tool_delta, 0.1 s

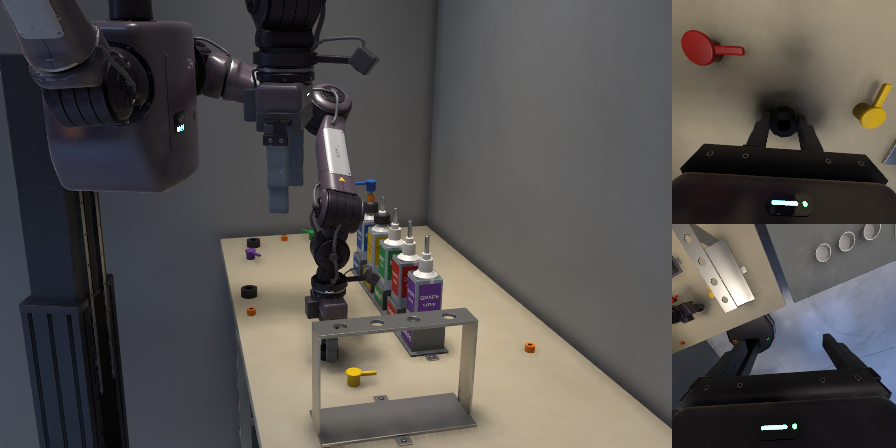R -55 185 739, 0 100 0, -8 0 -100, 110. L -10 619 1170, 0 100 0, 23 0 -97, 37. Base. Camera 634, 0 29 96, 100 -1 0

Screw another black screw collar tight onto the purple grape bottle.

R500500500500500500500 L501500488500500500494 B500500500
